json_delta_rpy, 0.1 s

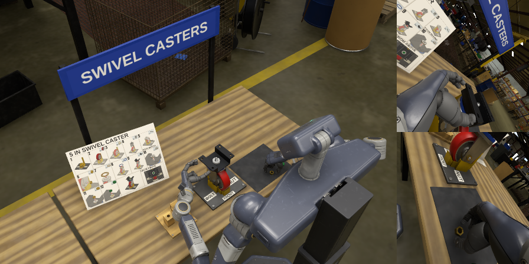R 340 -256 18, 1 0 -100, 74 67 0, 18, tips 15 23 125, 15 70 126, 6 44 74, -10 40 66, -21 39 60. L 470 97 204, 3 -100 0, -100 -3 10, 70, tips 15 -4 124, 24 -89 126, 7 -89 125, -10 -40 66, -21 -39 59. Base. Camera -310 731 1472, 55 -43 -72, -63 -78 -1

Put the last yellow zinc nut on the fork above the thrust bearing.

{"right": {"grip": 0.10}, "left": {"grip": 0.72}}
